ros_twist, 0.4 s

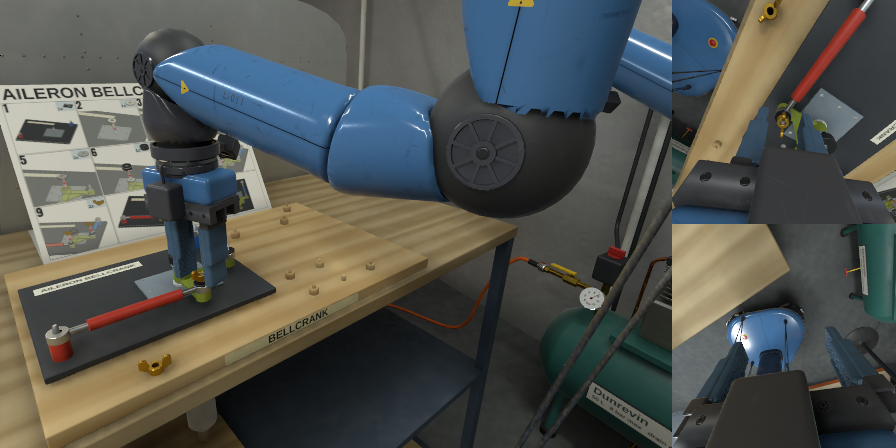R 417 -195 132, 0 0 -100, 0 -100 0, 94. L 351 412 76, 0 0 -100, 73 69 0, 37. Camera -108 415 308, 87 -33 -37, -35 -94 2

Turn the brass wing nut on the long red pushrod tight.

right_twist: {linear: {x: 0.000, y: 0.000, z: 0.000}, angular: {x: 0.00, y: 0.00, z: 0.00}}
right_gripper: {position: 0.094}
left_twist: {linear: {x: 0.000, y: 0.000, z: 0.001}, angular: {x: 0.00, y: 0.00, z: 0.11}}
left_gripper: {position: 0.000}
